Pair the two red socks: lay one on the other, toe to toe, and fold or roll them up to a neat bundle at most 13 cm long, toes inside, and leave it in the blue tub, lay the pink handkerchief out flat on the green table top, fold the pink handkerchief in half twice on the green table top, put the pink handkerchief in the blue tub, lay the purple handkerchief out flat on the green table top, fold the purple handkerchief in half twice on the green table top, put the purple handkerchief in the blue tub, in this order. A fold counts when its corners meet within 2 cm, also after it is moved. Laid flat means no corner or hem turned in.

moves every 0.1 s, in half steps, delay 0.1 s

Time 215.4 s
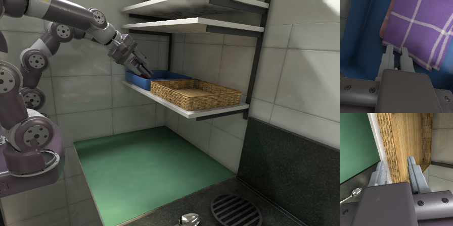C519 R476524448560564548553423536040e397484367 L477542532572568513451563440013e383494481

L493486484471448502487
L490484479465438500500
L490486479465438500500
L490492481464436498500
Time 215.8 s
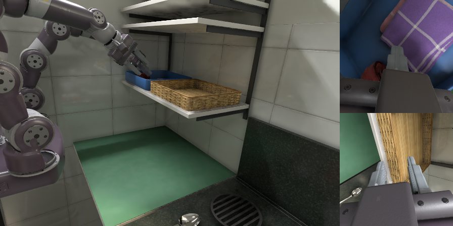C519 R476524448560564548553423536040e397484367 L476540529564573524481545413000e382491477

L489498485464436494500
L489502485465436490500
L487504483465436490500
L487506483465436490500
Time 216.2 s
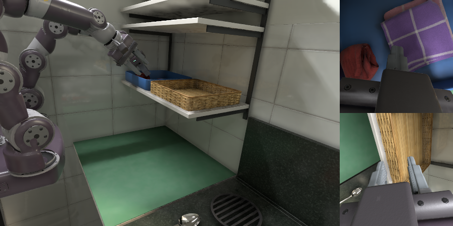C519 R476524448560564548553423536040e397484367 L474540526555577532526521406000e382490473

L487508485465438492500
L487516485470452497500
L487522485476466505500
L485530484483480513500
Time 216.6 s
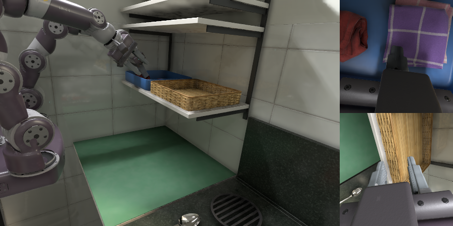C519 R476524448560564548553423536040e397484367 L471543523545583533558501419000e384491473

L487534487486490515500
L492526492492496510500
L495516497495500505500
L496510499
